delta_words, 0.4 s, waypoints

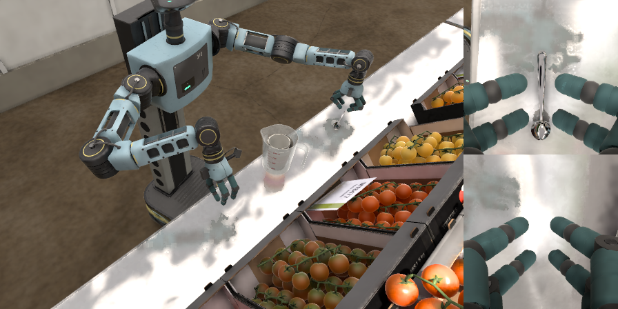R -20 816 562, 21 93 -31, 60 -37 -71, 19, tips 19 -19 131, 19 17 132, -19 16 131, -19 -13 131. L 471 876 1036, -5 100 -6, 86 1 -50, 20, tips 19 18 109, 19 -18 109, -19 -18 109, -19 18 109. Camera 907, 0 75 67, 100 0 0

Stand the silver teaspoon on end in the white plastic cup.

R right 1 down 13t500500500i500500500m500500500 L down 13 open 1t500500500i500500500m500500500r500500500
